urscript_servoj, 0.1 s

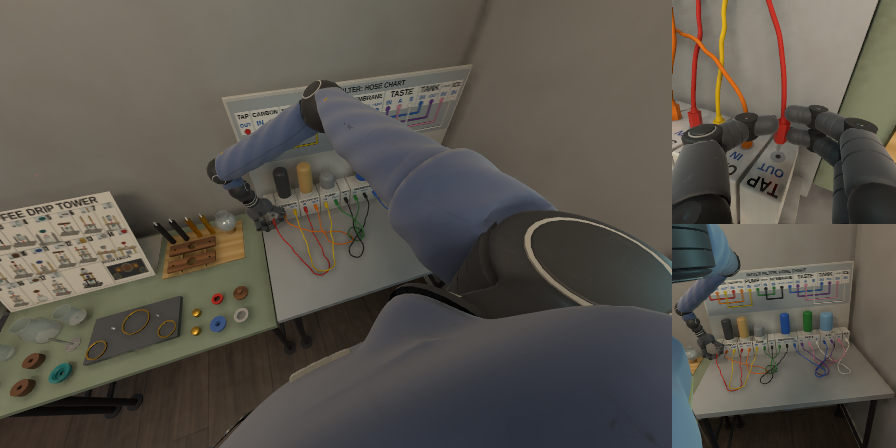R joints 85 16 -122 72 -74 -1 70, 826 -189 58, -7 -30 -95, 19 93 -31, 7, tips 0 -17 159, 15 10 160, -15 14 160. Torso joints 878. Base. Head -34 52. Camera 123 -46 906, 51 -35 -79, -57 -82 0
servoj([1.4760, 0.2731, -2.1220, 1.2524, -1.2958, -0.0196, 1.2213])
rq_move(243)
set_thumb([0.000, -0.017, 0.159])
set_index([0.015, 0.010, 0.160])
set_middle([-0.015, 0.014, 0.160])
set_torso([0.878])
set_base([0.000, 0.000, 0.0000])
set_head([-0.6010, 0.9014])

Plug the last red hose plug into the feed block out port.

servoj([1.4714, 0.2695, -2.1253, 1.2392, -1.2890, -0.0287, 1.2088])
rq_move(255)
set_thumb([0.000, -0.004, 0.151])
set_index([0.015, -0.002, 0.153])
set_middle([-0.015, 0.002, 0.154])
set_base([0.000, 0.000, 0.0004])
